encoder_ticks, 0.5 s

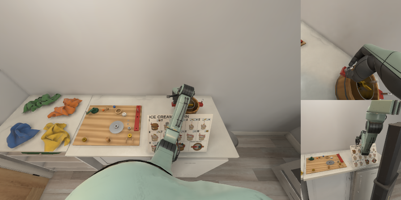R joints 50 30 90 14 -84 -21, 560 -462 187, 2 -2 -100, 90 -43 2, 9, tips 20 37 148, 21 76 150, 8 54 76, -13 52 68. Torso joints 804. Base. Head -25 49. Camera 101 -34 872, 60 -28 -75, -43 -90 0
2614,2391,3069,2210,1092,1808,9,20,37,148,21,76,150,8,54,76,-13,52,68,804,0,0,2048,1759,2601

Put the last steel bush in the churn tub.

2511,2295,3250,2129,1022,1931,19,20,29,148,20,83,150,8,52,86,-13,49,78,804,0,0,2048,1760,2601
